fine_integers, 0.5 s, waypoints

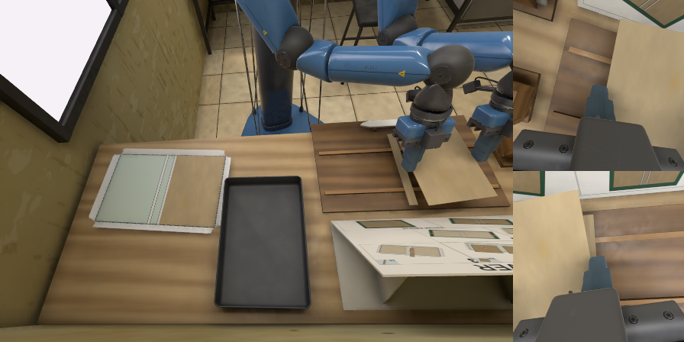R 587 119 80, 34 -7 -94, -14 -99 2, 0. L 612 284 81, 34 -4 -94, -14 -99 -1, 0. Base. Camera 792 -260 620, -48 5 -88, 25 96 -9
58737,11932,8035,30454,-2170,5338,0,61201,28385,8119,30708,-2180,5380,0,0,0,0

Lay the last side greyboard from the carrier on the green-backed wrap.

58814,2990,11160,30865,-239,5491,0,59259,19006,11157,30867,-321,5447,0,6,4,0
